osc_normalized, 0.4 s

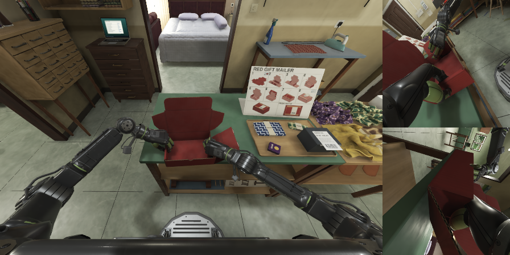R 485 -98 845, 91 5 -42, -4 100 2, 0, tips 15 38 124, 24 51 126, 6 52 125, -10 43 56, -22 42 51. L 434 126 850, 2 -16 -99, -7 98 -16, 4, tips 15 -40 123, 24 -59 125, 6 -59 125, -10 -43 56, -22 -42 51. Base. Head 0 49. Camera 100 0 1401, 66 0 -75, 0 -100 0

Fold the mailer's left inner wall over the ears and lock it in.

[0.000, 0.000, 0.000, 0.000, 0.000, 0.000, 1.00, 0.007, -0.004, 0.004, -0.005, -0.010, -0.001, 0.003, 0.008, 0.004, 0.000, 0.000, 0.000, 0.000, 0.000, 0.000, -0.002, -0.010, -0.044, 0.247, 0.028, 0.001, 0.99, -0.006, 0.008, 0.004, 0.001, -0.022, 0.009, 0.000, -0.023, 0.007, 0.000, 0.000, 0.000, 0.000, 0.000, 0.000, 0.000, 0.000, 0.000, 0.000, 0.000]
